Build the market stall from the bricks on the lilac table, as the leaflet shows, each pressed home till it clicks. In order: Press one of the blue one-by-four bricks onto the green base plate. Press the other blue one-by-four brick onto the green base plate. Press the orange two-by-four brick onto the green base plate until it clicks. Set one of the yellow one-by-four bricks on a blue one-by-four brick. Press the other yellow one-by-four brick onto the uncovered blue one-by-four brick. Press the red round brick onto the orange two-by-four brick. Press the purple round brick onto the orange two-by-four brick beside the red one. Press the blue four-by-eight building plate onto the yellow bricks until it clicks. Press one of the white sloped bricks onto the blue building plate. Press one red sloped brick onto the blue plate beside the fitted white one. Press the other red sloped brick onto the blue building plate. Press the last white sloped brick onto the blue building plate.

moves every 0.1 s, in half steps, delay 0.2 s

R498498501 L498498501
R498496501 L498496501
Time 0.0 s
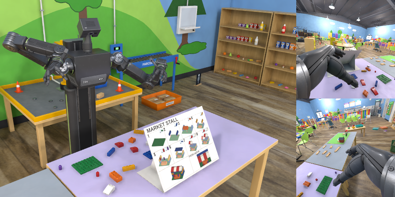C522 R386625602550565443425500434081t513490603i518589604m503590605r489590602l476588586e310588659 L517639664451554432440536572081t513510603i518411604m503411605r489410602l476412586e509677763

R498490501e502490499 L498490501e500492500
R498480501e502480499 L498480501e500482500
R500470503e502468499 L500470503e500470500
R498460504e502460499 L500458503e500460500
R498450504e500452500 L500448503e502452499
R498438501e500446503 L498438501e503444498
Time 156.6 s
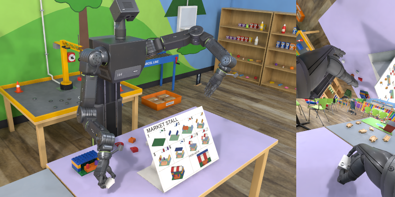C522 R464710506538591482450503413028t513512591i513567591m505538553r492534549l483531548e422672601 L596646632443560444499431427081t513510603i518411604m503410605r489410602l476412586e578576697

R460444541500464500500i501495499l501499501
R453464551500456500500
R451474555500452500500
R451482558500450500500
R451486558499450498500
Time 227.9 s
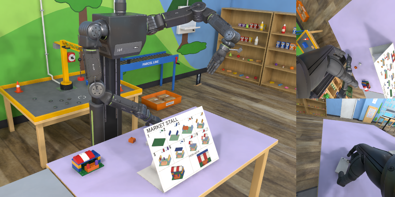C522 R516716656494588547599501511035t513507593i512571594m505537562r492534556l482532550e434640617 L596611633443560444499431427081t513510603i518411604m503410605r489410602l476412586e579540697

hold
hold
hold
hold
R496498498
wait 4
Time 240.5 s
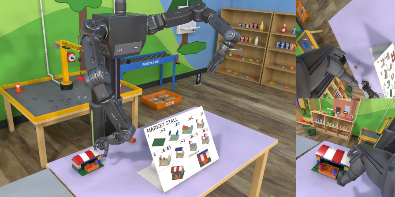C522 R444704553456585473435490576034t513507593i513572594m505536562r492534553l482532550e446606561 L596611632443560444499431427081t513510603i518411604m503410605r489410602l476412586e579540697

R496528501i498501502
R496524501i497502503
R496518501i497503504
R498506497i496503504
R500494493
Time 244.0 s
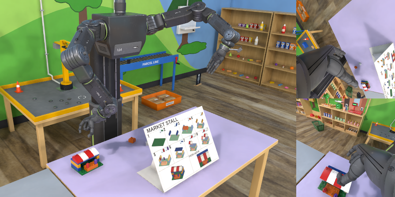C522 R426680561472586457426509567040t513503598i513576599m505536562r492533555l482532550e425580547 L595611633443560444499431427081t513510603i518411604m503410605r489410602l476412586e579540697

hold
hold
hold
hold
hold
R500500503
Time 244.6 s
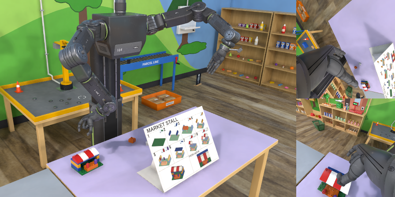C522 R425679561472586457426509567040t513503598i513576599m505536562r492533555l482532550e423578547 L596611632443560444499431427081t513510603i518411604m503410605r489410602l476412586e579540697

hold
hold
hold
hold
hold
hold
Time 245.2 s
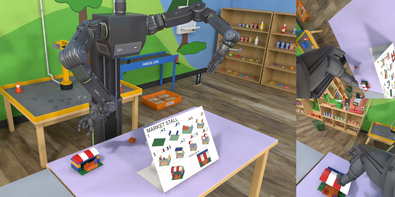C522 R426679562472586457426509567040t513503598i513576599m505536562r492533555l482532550e423578547 L596611632443560444499431427081t513510603i518411604m503410605r489410602l476412586e579540697

hold
hold
hold
hold
hold
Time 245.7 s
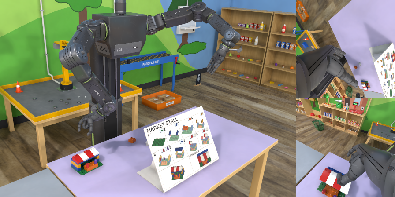C522 R426679562472586457426509567040t513503598i513576599m505536562r492533555l482532550e423578547 L596611632443560444499431427081t513510603i518411604m503410605r489410602l476412586e579540697

done
